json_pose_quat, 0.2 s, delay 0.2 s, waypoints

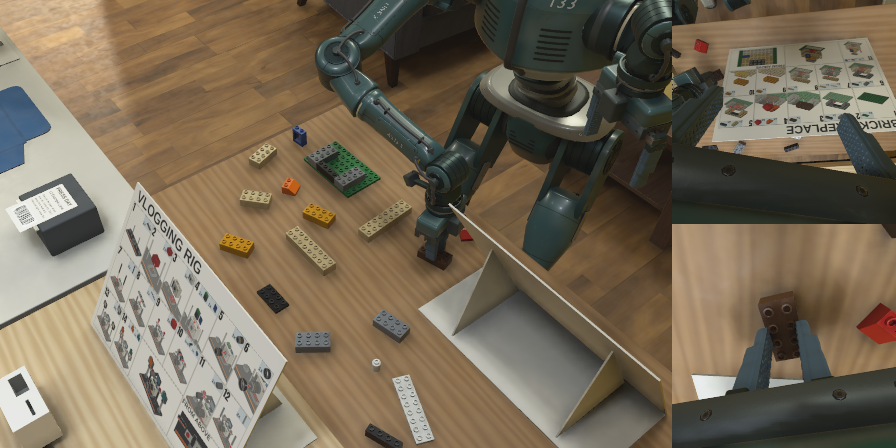R 377 30 32, 0 0 -100, -100 -8 0, 25. L 351 288 420, 0 0 -100, 50 87 0, 110. Base. Camera 1229 515 1144, -51 -45 -73, -66 75 0
{"right": {"position": [0.377, 0.030, 0.032], "rotation": [0.001, -0.733, 0.680, -0.002], "gripper": 0.025}, "left": {"position": [0.351, 0.288, 0.420], "rotation": [0.001, 0.258, 0.966, -0.002], "gripper": 0.110}, "base": [0.000, 0.000, 0.000]}

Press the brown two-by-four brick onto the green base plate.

{"right": {"position": [0.362, -0.033, 0.064], "rotation": [0.002, -0.734, 0.679, -0.002], "gripper": 0.015}, "left": {"rotation": [0.001, 0.254, 0.967, 0.000]}}
